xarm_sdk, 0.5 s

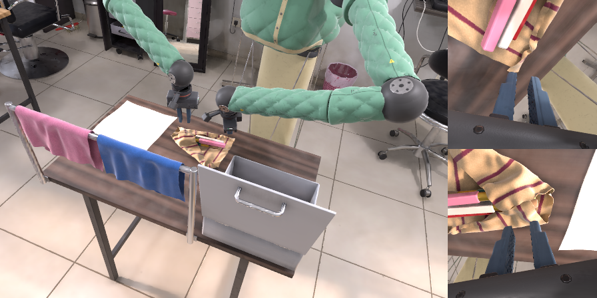R 589 -64 854, -9 2 -100, 54 -84 -7, 20. L 502 90 841, -36 -12 -92, -68 -64 35, 16. Camera 1330 587 1653, -62 -38 -69, -60 80 10
right.set_servo_cartesian([588.8, -63.7, 854.0, -176.1, 3.7, 33.1])
right.set_gripper_position(157)
left.set_servo_cartesian([501.7, 90.4, 840.8, 159.1, 8.5, -49.8])
left.set_gripper_position(124)

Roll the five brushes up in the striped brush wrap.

right.set_servo_cartesian([605.7, -33.7, 831.9, -176.7, 11.1, 28.8])
left.set_servo_cartesian([502.1, 95.7, 821.4, 148.6, 3.3, -66.6])
